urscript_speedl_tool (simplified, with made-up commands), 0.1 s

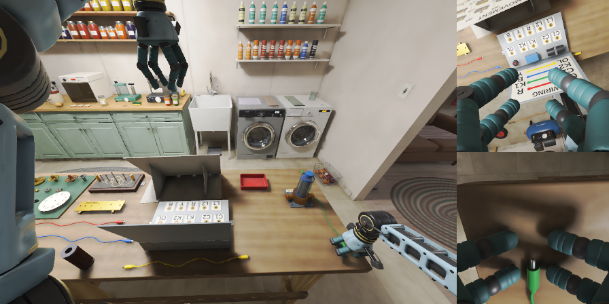R 466 679 258, 0 100 0, -100 0 0, 23, tips 19 -20 109, 19 20 109, -19 20 109, -19 -20 109. L -157 84 421, 0 100 0, 95 0 -30, 28, tips 19 22 131, 19 -22 131, -19 -22 131, -19 22 131. Base. Camera 671, 0 59 81, 100 0 0

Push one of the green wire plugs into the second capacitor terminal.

right: speedl(in_tool([0.000, 0.000, 0.000, 0.00, 0.00, 0.00]), a=5)
right: rq_move(202)
right: set_thumb([0.000, 0.022, 0.005])
right: set_index([0.000, -0.012, 0.007])
right: set_middle([0.000, -0.012, 0.007])
right: set_ring([0.000, 0.012, 0.005])
left: speedl(in_tool([0.000, 0.000, 0.000, 0.00, 0.00, 0.00]), a=5)
left: rq_move(192)
left: set_thumb([0.000, 0.000, 0.000])
left: set_index([0.000, 0.000, 0.000])
left: set_middle([0.000, 0.000, 0.000])
left: set_ring([0.000, 0.000, 0.000])
set_base([0.000, 0.000, 0.00])
